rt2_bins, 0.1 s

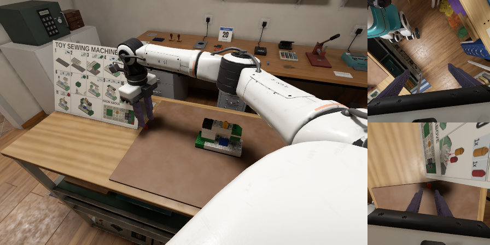R 591 -286 922, -2 0 -100, 26 -97 0, 38. L 333 376 1275, 0 0 -100, 0 100 0, 128. Base. Head -43 43. Camera 131 -56 1371, 53 -50 -68, -68 -73 0

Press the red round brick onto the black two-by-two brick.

0 129 129 127 128 128 128 179 128 128 128 128 128 128 0 128 128 128 128 128
